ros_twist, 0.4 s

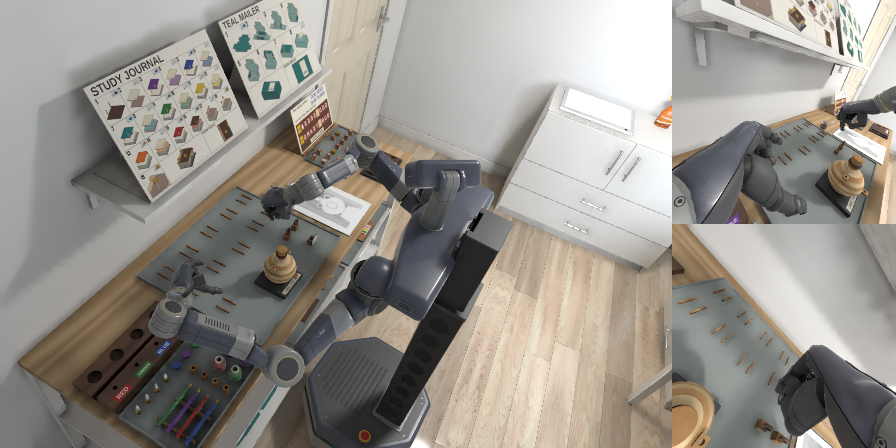R 507 71 196, 4 -15 -99, 99 16 2, 0, tips 21 44 81, 17 48 125, 6 43 75, -10 40 67, -22 39 60. L 475 408 246, -18 -76 -63, -93 33 -14, 59, tips 15 3 124, 15 -97 126, 6 -44 74, -10 -41 66, -21 -40 59. Base. Camera -112 1004 1321, 28 -65 -70, -84 -52 15

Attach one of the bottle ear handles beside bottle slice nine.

right_twist: {linear: {x: 0.000, y: -0.005, z: 0.000}, angular: {x: 0.01, y: 0.00, z: 0.00}}
right_gripper: {position: 0.000}
right_thumb: {thumb_x: 0.000, thumb_y: 0.000, thumb_z: 0.000}
right_index: {index_x: 0.000, index_y: 0.000, index_z: 0.000}
right_middle: {middle_x: 0.000, middle_y: 0.000, middle_z: 0.000}
right_ring: {ring_x: 0.000, ring_y: 0.000, ring_z: 0.000}
right_little: {little_x: 0.000, little_y: 0.000, little_z: 0.000}
left_twist: {linear: {x: 0.000, y: -0.005, z: 0.002}, angular: {x: 0.00, y: 0.00, z: 0.00}}
left_gripper: {position: 0.059}
left_thumb: {thumb_x: 0.000, thumb_y: 0.000, thumb_z: 0.000}
left_index: {index_x: 0.000, index_y: 0.000, index_z: 0.000}
left_middle: {middle_x: 0.000, middle_y: 0.000, middle_z: 0.000}
left_ring: {ring_x: 0.000, ring_y: 0.000, ring_z: 0.000}
left_little: {little_x: 0.000, little_y: 0.000, little_z: 0.000}
cmd_vel: {linear: {x: -0.005, y: -0.153}, angular: {z: -0.196}}
